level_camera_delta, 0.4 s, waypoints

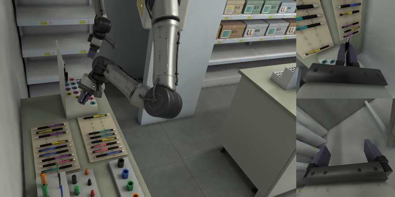R -230 728 1389, -31 95 0, -1 0 -100, 94. L -191 697 896, -48 85 -23, -87 -50 -4, 8. Base. Camera 871, 7 59 80, 99 -12 0

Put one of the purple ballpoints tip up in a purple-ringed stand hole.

R499499500 L478464553450552505492 B500500500
